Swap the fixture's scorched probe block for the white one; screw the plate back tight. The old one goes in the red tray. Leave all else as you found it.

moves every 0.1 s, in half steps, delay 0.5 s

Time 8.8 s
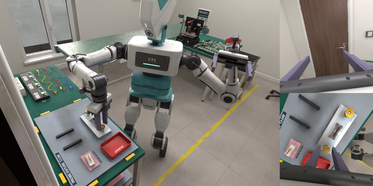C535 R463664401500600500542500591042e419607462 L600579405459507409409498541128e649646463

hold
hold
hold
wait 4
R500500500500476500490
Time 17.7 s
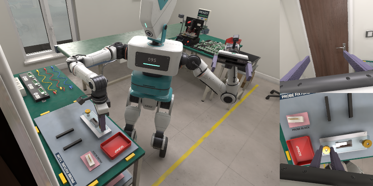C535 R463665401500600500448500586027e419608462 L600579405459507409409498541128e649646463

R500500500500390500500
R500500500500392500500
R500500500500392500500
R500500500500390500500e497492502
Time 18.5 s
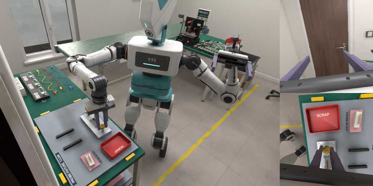C535 R463665401500600500420500440027e419608461 L600579405459507409409498541128e649646463

R500500500500392500500
R500500500500392500500
R500500500500390500500
R500500500500390500500
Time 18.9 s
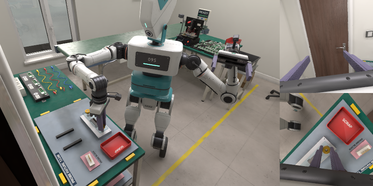C535 R463665401500600500492500400027e419607462 L600579405459507409409498541128e649646463

R500500500500390500500
R500500500500392500500
R500500500500392500500
R500500500500416500500
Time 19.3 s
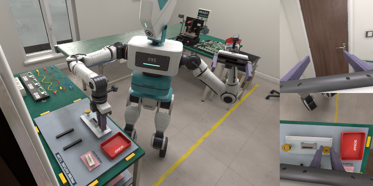C535 R463665401500600500568500427027e419607462 L600579405459507409409498541128e649646463

R500500500500460500500
hold
hold
R500500500500500500510
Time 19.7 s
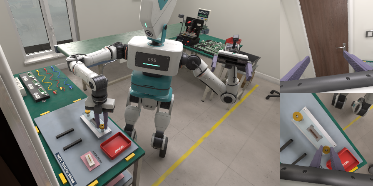C535 R463665401500600500600500502027e419607462 L600579405459507409409498541128e649646463

hold
hold
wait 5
R500500500500508500500
R500500500500546500500
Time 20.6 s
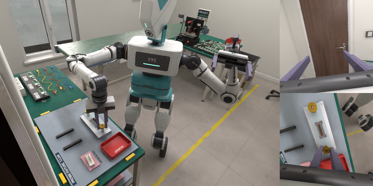C535 R463665401500600500596500529027e419607462 L600579405459507409409498541128e649646463

R500500500500586500500
R500500500500606500500
R500500500500610500500
R500500500500610500500
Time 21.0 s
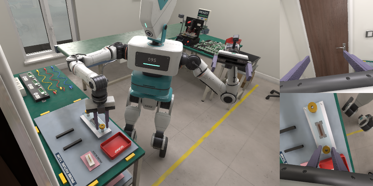C535 R463665401500600500596500529037e419607462 L600579405459507409409498541128e649646463

R500500500499608498500e497496502
R500500500499608498500
R500500500502610499500
R500500500502610499500
